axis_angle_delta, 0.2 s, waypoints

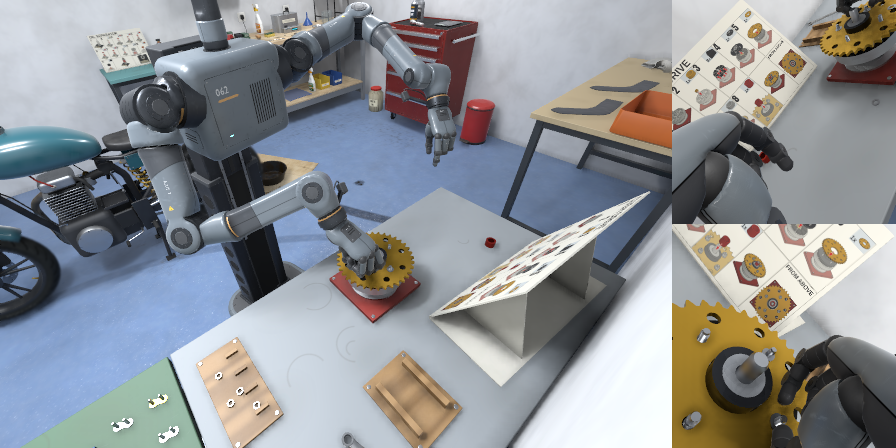R 562 -97 103, 1 -3 -100, 100 3 1, 8, tips 18 30 108, 25 64 109, 6 44 75, -13 41 66. L 517 347 184, 0 0 -100, -76 65 0, 36, tips 17 -10 124, 27 -82 125, 6 -44 75, -13 -40 67. Base. Camera 851 -485 668, -51 56 -66, 77 63 -6

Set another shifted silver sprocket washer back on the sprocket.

right position: 0.0 0.0 2.1; gripper: 1.0; thumb: 0.0 -0.2 0.0; index: 0.0 0.1 0.0; middle: 0.0 0.0 0.0; ring: 0.0 0.0 0.0
left position: 0.0 0.0 0.0; gripper: 3.6; thumb: 0.0 0.0 0.0; index: 0.0 0.0 0.0; middle: 0.0 0.0 0.0; ring: 0.0 0.0 0.0
base: 0.0 0.0 0.0
